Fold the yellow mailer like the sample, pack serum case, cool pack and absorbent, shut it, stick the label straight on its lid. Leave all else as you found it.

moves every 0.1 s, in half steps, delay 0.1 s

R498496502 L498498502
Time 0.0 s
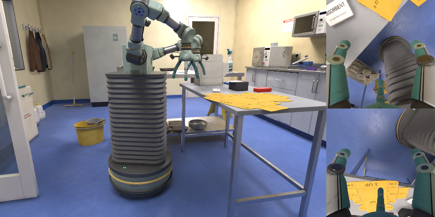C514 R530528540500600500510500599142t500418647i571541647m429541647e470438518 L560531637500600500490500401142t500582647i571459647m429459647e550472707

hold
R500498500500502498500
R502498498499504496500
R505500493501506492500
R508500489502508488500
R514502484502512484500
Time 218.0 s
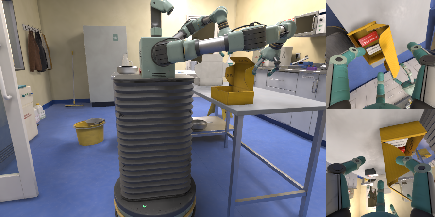C514 R634519531490582556416463539080t500452647i541524646m459524646e584483456 L605492580528595489591477534097t500573647i541476647m458476647e548447641

L535502602459474524500t500485500
L538528593459472524500t500487500
L541550587461472524500t500491500i498501500m502501500
L542564581461470524500t500489499i484509497m516509497
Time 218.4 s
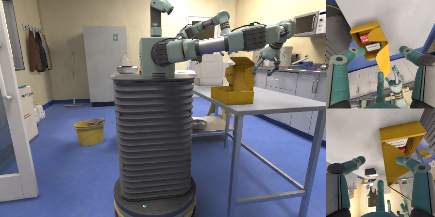C514 R633519531490582556416463539080t500452647i541524646m459524646e583483456 L610492595518594471587499549085t500555647i542476647m458476647e545455652

L542572577463470524500t500499500i499500500m500500499
L539576575463468524500t500496500i498501500m502501500
L539578573463468524500t500499500i508495501m492495501
L534578552467472521500
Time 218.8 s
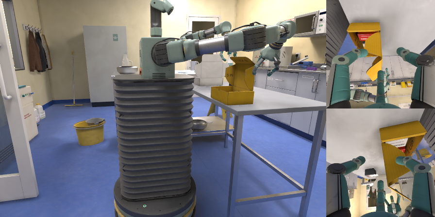C514 R634519531490582556416463539080t500452647i541524646m459524646e583483456 L617503607512588455577521560073t500549647i537479646m463479646e546467659

L524574515474480516500i504498500
L514566474483488511500
L504556443
L499542439
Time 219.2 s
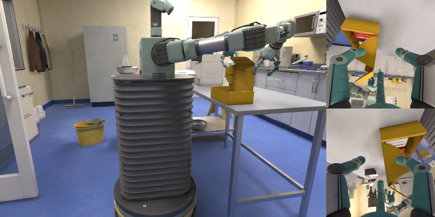C514 R634519532490582556416463539080t500452647i541524646m459524646e583483456 L621514609510582444568536564079t500548646i541476646m459476647e548477661

L496524456
hold
L497502492
hold
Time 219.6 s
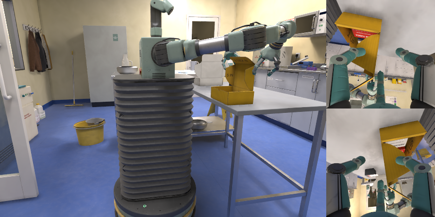C514 R633519531490582556416463539080t500452647i541524646m459524646e583483456 L621519603510582443567537565079t500548646i541476646m459476647e549481660

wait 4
L498498498
hold
hold
R486496516 L491496479
R475496534 L484496460500498500500
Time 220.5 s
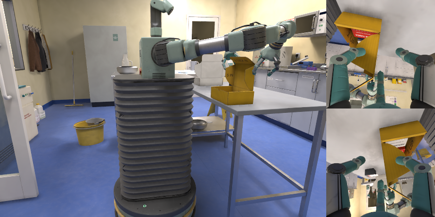C514 R633519531490582556416463539080t500452647i541524646m459524646e583483456 L621519602510582443567537564079t500548646i541476646m459476647e550481660

R464496546 L480496444
R461498548 L479498442
R461502540 L478502449
R462506532 L476506457
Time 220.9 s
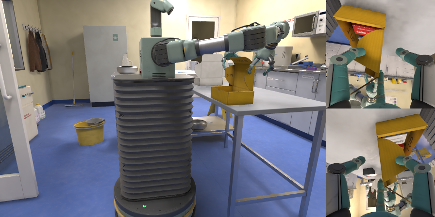C514 R629519538490582556416463539080t500452647i541524646m459524646e584483456 L619519595510582444566537565079t500548646i541476646m459476647e550481660

R462512520 L471512468e498502502
R463516509 L467516479e493506509
R462520502 L461520485i500499500
R461522496 L460522490
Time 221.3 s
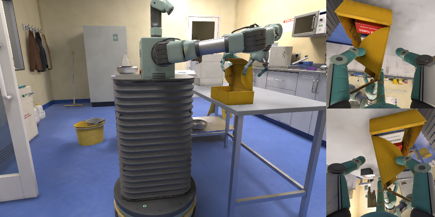C514 R624521541490582556416463539080t500452647i541524646m458524646e584484456 L615521590510582444566537565079t500548646i542477646m458477647e550482660

R459524494 L458524492m500499500
R458526492 L458526492
R456530492 L459530494
R458532492 L459532494m502499500
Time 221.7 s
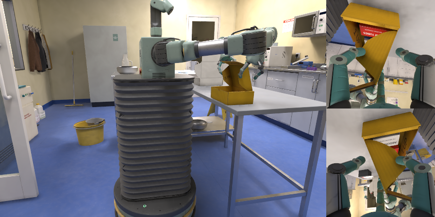C514 R618525540490582556416463539080t500452647i541524646m458524646e582487451 L609525589510582443566537565080t500548646i541476646m457476646e547484663

R469526492 L469526496m503499500
Rm502501500
hold
Lm503500500
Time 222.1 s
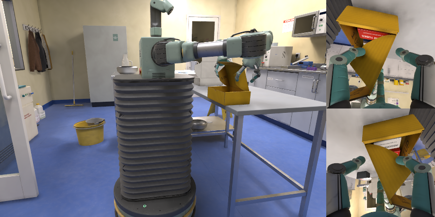C514 R614529539490582557416463539081t500452647i541524646m457524646e580490448 L605529588510582443566537565080t500548646i541476646m457475646e544486666

hold
Rm502500500
R494500499500498500500m503500500 L494498499m503501500
R479506495 L477504497
R462516491500496500500 L459514496500498500500
R451526485500496500500 L443522496500496500500
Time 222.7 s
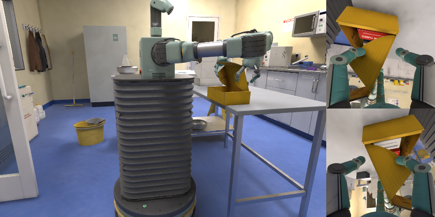C514 R613529539490582557416463539081t500452647i541524646m457524646e580490447 L604529588510582443566537565080t500548646i542476646m458475647e544487666

R446534480 L435530499
R451542471500496498500m504500500 L437540509
R456550462 L440550519
R461554455 L443558527
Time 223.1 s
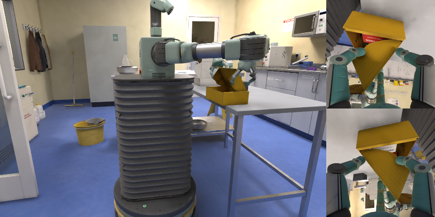C514 R606534537489582557415463537081t500452647i541524646m458524646e577493442 L596533588511582444565537566080t500548646i541476646m458476647e539489671

R471548452 L452552533m503501500
R500510462m503499501 L483512537
R537466474e503476506 L518464542e489498508
R576434483 L549430558m501500500e503462495
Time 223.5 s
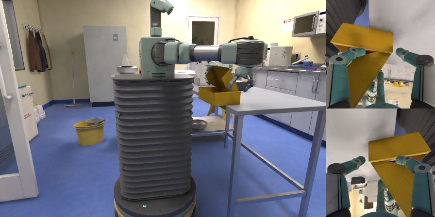C514 R602541530489582556415463537080t500452647i541524646m459524647e573497435 L589541593511582443565537566079t500548646i541476646m459476647e532493676

R602428491500498500500m499500500 L559414568502498502500m498500500e511456490
R603438513501488494500m498500499 L546400554509496505500e519432481
R591454541502478486500 L528388524518492510500
R571470568505468477500 L504378483525490517500
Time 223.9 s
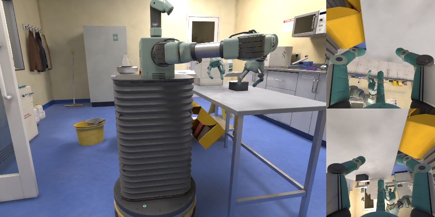C514 R615532528488582556414463536079t500452647i541524646m460524647e576491441 L597530602511582444564537567079t500548646i541476646m460477647e532488675

R555480585506462473500 L487374451531486520500
R546486592506460471500m499500500 L476374431534484523500
R540488595506460469500 L472380419538482525500
R541488597506460469500 L476408408538482525500
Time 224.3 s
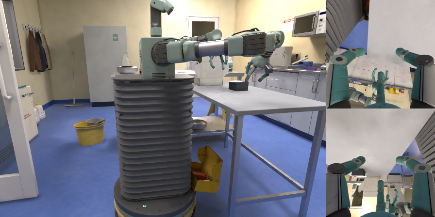C514 R625529539488582556405474518080t500452647i541524646m459524646e584488455 L596512598506590457557532576079t500548646i541476646m459477647e539472667

R539490597506460471500 L481440396538480525500
R539490597506458471500 L487482383538480525500
R536494596506460471500 L492514374538480527500
R526512593506464475500 L495536369538480527500
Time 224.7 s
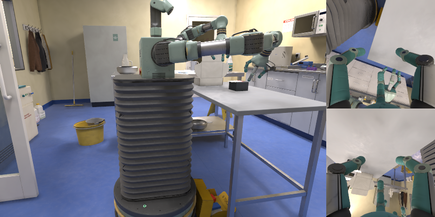C514 R632527554488582556401488496080t500452647i541524646m459524646e589487471 L593501584497597476545523586079t500548646i541476646m459477647e549457650

R511534589505472479500 L498544373536480525500
R491562578504482485500 L496536406527486516500
R475580566 L496520442516492510500
R471588551 L497508478507496503500
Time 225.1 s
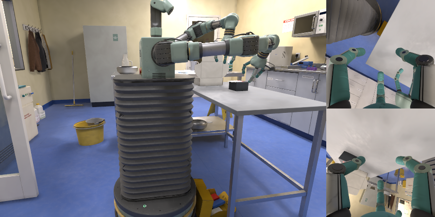C514 R635531568488582556402500479080t500452647i541524646m459524646e591489486 L593507566485599494533511594079t500548646i541476646m459477647e560453626

R472584541 L495500495
R479562525
hold
R494512503500500500500
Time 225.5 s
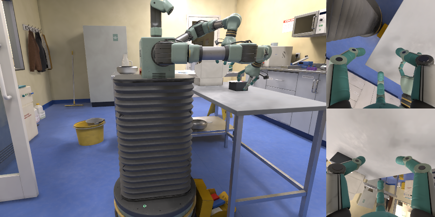C514 R631544575489582556403502478080t500452647i541524646m459524646e591497488 L593508563483599497532508595079t500548646i541476646m459477647e561453622

hold
hold
R496498501
hold
hold
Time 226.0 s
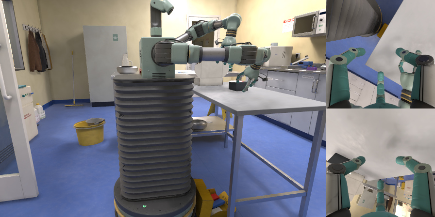C514 R631546576489582556403502478080t500452647i541524646m459524646e591498488 L593508563483599497532508594079t500548646i541476646m459477647e561453622

hold
R496496499
hold
R496496499
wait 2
B498504500
B494514501
B488528502
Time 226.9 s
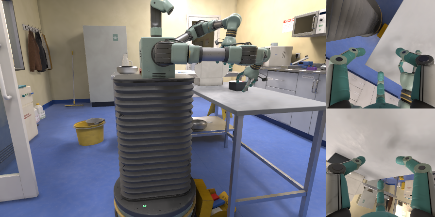C514 R631546576489582556403502477080t500452647i541524646m459524646e591498489 L592508563483599497532508595079t500548646i541476646m459477647e561453622

B482541504
B477551505
B474556505
B474556504
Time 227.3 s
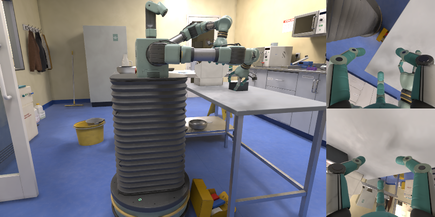C514 R620546594488582556403502476080t500452647i541524646m459524646e583498503 L582508581484599497531508595079t500548646i541476646m459477647e551453637

B477550504
B482540504
B488526503
B494512501
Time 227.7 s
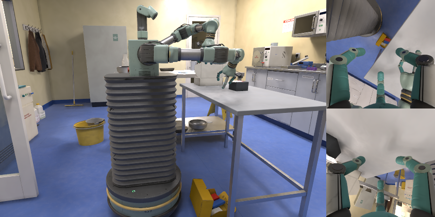C514 R607546613488582556403502475080t500452647i541524646m459524646e571498523 L569508600484599496530509595079t500548646i541476646m459477647e538453656

hold
hold
hold
hold
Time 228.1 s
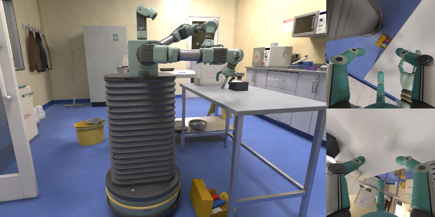C514 R607547613487582556403502476080t500452647i541524646m459524646e569498526 L570509599483599497530508595079t500548646i541476646m459477647e536453658

hold
hold
hold
hold
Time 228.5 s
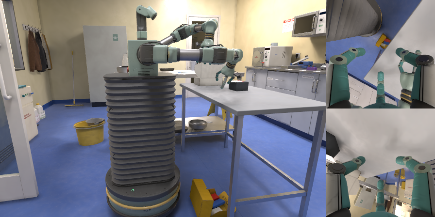C514 R607546614488582556403502475080t500452647i541524646m459524646e570498526 L569508601484599496529508595079t500548646i541476646m459477647e536453659

R480488462486502498500t500496500i504502500m496502500 L473502522500508498500
R463480429471504494500t500488500i511506500m489507500 L446504548499518494500
R449470398458506492500t500480500i518510500m482510500 L422504572499526492500
R443466387454506491500t500474500i522513500m478513500 L411504580499530490500
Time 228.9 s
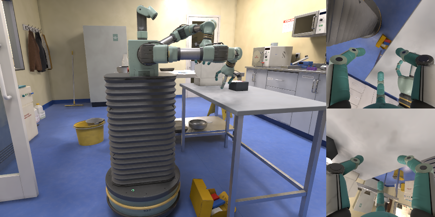C514 R605545608489586550403502476094t500444647i547527647m452527647e569495523 L565509604485599497534508594079t500548646i541476646m459477647e535453662

R440466383452506491500t500478500i519511500m481511500 L409506582501530490500
R442468381452506493500t500487500i513508500m487508500 L411508582501530490500
R444470379452506493500 L413508582501530492500
R442472379452506493500t500498500i502501500m498501500 L413508582501530492500
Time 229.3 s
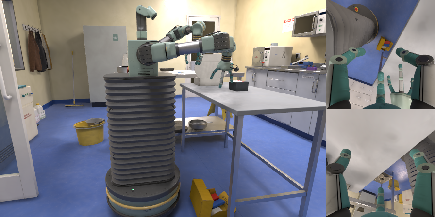C514 R596541590495596527402501479142t500419647i570541647m429541647e567483512 L552510617490600499549506587079t500548646i541476646m459477647e527452678

R438478380456506492500 L413508582499532492500
R434488382463504493500 L411508582499532492500
R429504387473504496500 L411508582499532492500
R423518390482502499500 L411508582501530492500
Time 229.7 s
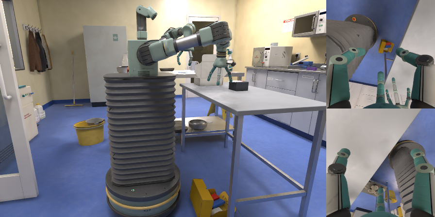C514 R587538571500600506402501482142t500417647i571541647m429541647e563472503 L539512629495600499563504578079t500548646i541476646m459477647e516454692

R420530393 L413508582501530492500
R418536395 L416508577501528492500
R416540397 L437506556501522494500
R416542399 L462502532
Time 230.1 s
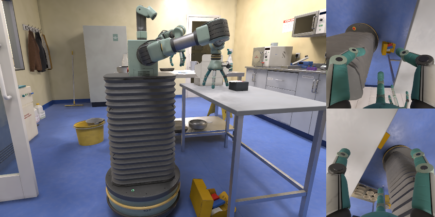C514 R575542554500600500401500483142t500417647i571541647m429541647e558472489 L526513642499600500574501567079t500548646i541476646m459477647e501457705

R416544399
R418548399
R422558406
R427572416
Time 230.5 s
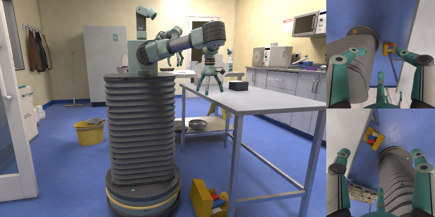C514 R563550539500600500401500483142t500417647i571541647m429541647e550477473 L524514645500600500577500564079t500548646i541476646m459477647e496459709

R438592436
R451608453e476560461
R465622471
R475628483
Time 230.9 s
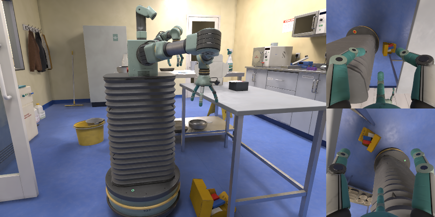C514 R554564529500600500401500483142t500417647i571541647m429541647e543485463 L523513645500600500577500564079t500548646i541476646m459477647e496459709

R481632493
R483634496
R486634498
R486634500e516580524
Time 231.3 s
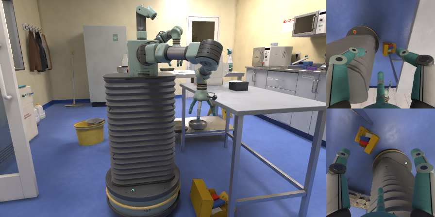C514 R551584528500600500401500483142t500417647i571541647m429541647e544497463 L524513645500600500577500564079t500548646i541476646m459477647e496459709

R486634504e514582526
R487634508502502498500e513584532
R486632514e514586540
R487632520500504498500e513592547
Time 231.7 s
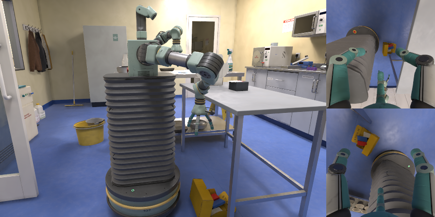C514 R550605528500600500401500483142t500417647i571541647m429541647e546509467 L524513645500600500577500564079t500548646i541476646m459477647e496459709

R488630528500504500500e512594555
R489630534500504500500e507598560
R491628538500506500500e503596562
R491628538e497598565
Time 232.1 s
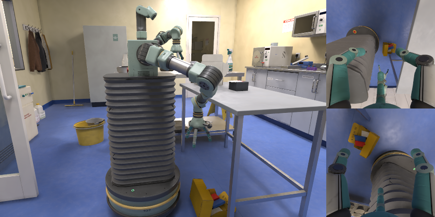C514 R548625532500600500401499485142t500417647i571541647m429541647e548523474 L524513645500600500577500564079t500548646i541476646m459477647e496459709

R491628538500506498500e491598566
R491622538502506498500e485592565
R492590527
R494552517
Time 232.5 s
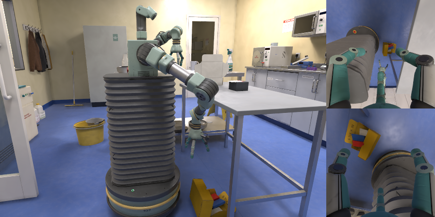C514 R547645538500600500401500488142t500417647i571541647m429541647e548538484 L524513645500600500577500564079t500548646i541476646m459477647e496459709

hold
hold
hold
hold
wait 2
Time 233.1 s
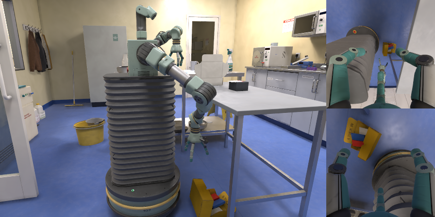C514 R547650540500600500401500489142t500417647i571541647m429541647e546543488 L524514645500600500577500564079t500548646i541476646m459477647e496459709

R500496498
R502496498
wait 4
R500500498 L498500498
R500506498e503508504 L498506498e500506498
R498518498e503520504 L498516498e500518498
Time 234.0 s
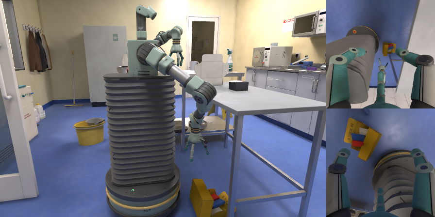C514 R547650539500600500401500489142t500417647i571541647m429541647e546543488 L524514645500600500577500564079t500548646i541476646m459477647e496459709

R498530500e503534504 L498530498e500532498
R498542500e502546502 L498542498e500546500
R500554500e500556502 L498554500e502556500
R500564500e499564504 L498564500e504564501
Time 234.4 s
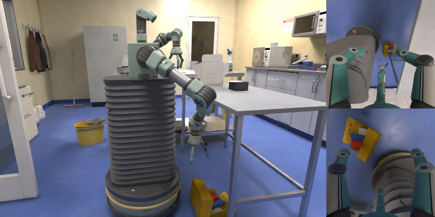C514 R547655539500600500401500489142t500417647i571541647m429541647e546547488 L524519645500600500577500564079t500548646i541476646m459477647e496463709

R500570500e497568507 L498568500e504566501
R498566500e499566504 L498566498e504564501
R498560500e499564504 L498562498e502562500
R498558500e500562502 L498558498e502562500
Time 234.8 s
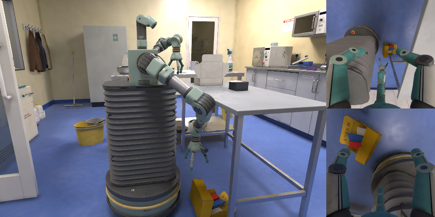C514 R547665539500600500401500489142t500417647i571541647m429541647e546557488 L524529645500600500577500564079t500548646i541476646m459477647e496472709

R498558500e500562502 L498558498e502562500
R498560498e500562502 L498558498e502564500
R498558498e500560502 L498558500e502562500
R500554498e500558502 L498554500e500560500
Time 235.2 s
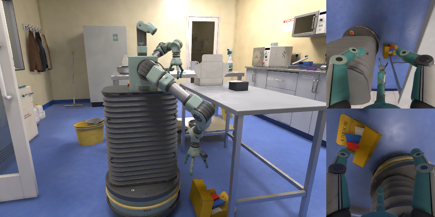C514 R547675539500600500401500489142t500417647i571541647m429541647e546566488 L524538645500600500577500564079t500548646i541476646m459477647e496482709

R500556500e500558502 L498556500e502560500
R500554500e500558502 L498556498e502558500
R498554500e500558502 L498554498e502558500
R498552500e502556502 L498552498e500556500
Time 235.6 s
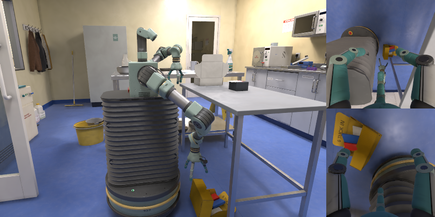C514 R547684539500600500401500489142t500417647i571541647m429541647e546575488 L523547645500600500577500564079t500548646i541476646m459477647e496491709

R498554500e502558502 L498554498e500558500
R500558500e500562502 L498558498e502562500
R500560500e500562502 L498560500e502562500
R500558500e500560502 L498558500e502560500
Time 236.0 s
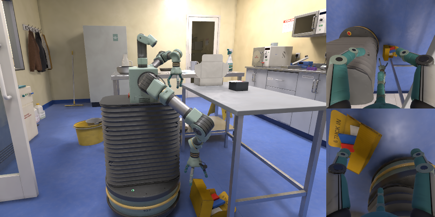C514 R547692539500600500401500489142t500417647i571541647m429541647e546584488 L523556645500600500577500564079t500548646i541476646m459477647e496499709

R500556500e500558502 L498556500e502558500
R498552498e500556500 L498552498e500556500
R498552498e500558500 L498554498e502558500
R498554498e500558500 L498554498e502558500
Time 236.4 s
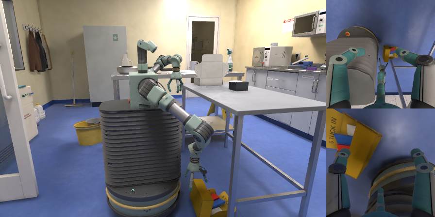C514 R547701539500600500401500489142t500417647i571541647m429541647e546593488 L523565645500600500577500564079t500548646i541476646m459477647e496508709

R500552500e502556500 L498552498e502556500
R500544500e504552499 L498544500e500552498
R500532500e504540497 L498532500e498542498
R500520500e504526497 L500518500
